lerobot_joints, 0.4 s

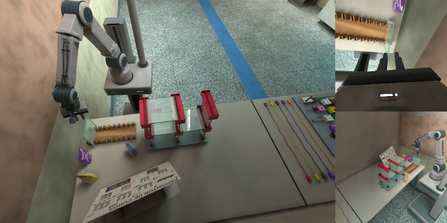R joints 18 16 5 110 -18 55 -24, 480 -153 1104, -6 -23 -97, 38 -90 19, 20. Torso joints 594. Base. Camera 907 322 1825, -53 1 -85, 4 100 -1
{"j1.pos": 17.6, "j2.pos": 16.2, "j3.pos": 5.1, "j4.pos": 110.5, "j5.pos": -18.3, "j6.pos": 55.2, "j7.pos": -24.2, "grip.pos": 18, "t1.pos": 594.1, "forward.pos": 0.0, "left.pos": 0.0, "turn_left.pos": 0.0}

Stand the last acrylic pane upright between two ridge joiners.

{"j1.pos": 26.9, "j2.pos": 22.4, "j3.pos": 6.8, "j4.pos": 111.8, "j5.pos": -4.4, "j6.pos": 45.6, "j7.pos": -23.7, "grip.pos": 18, "t1.pos": 593.6, "forward.pos": 0.0, "left.pos": 0.0, "turn_left.pos": 0.0}
